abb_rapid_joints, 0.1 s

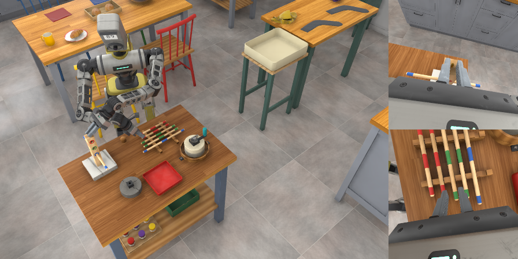R joints 55 13 -49 84 -109 88 -62, 472 32 858, -5 52 -85, 90 39 19, 24. L joints 86 -11 -63 49 -100 52 -14, 578 -228 1060, 33 -78 -54, -92 -39 0, 14. Torso joints 344. Base. Camera 1860 61 2349, -66 14 -73, 24 97 -3
T_ROB_R: MoveAbsJ [54.8,13.3,-49.4,84.3,-108.5,88.5,-62.1], vmax, fine, tool0;
T_ROB_R: g_MoveTo 23.6;
T_ROB_L: MoveAbsJ [86.3,-10.6,-62.8,49.4,-99.7,52.0,-13.6], vmax, fine, tool0;
T_ROB_L: g_MoveTo 14.5;
Set_torso [344.4];
Set_base [0.0,0.0,0.0];

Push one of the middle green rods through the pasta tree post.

T_ROB_R: MoveAbsJ [54.8,13.5,-49.4,84.2,-108.6,88.1,-62.7], vmax, fine, tool0;
T_ROB_L: MoveAbsJ [86.1,-11.4,-63.2,47.7,-99.4,52.7,-14.4], vmax, fine, tool0;
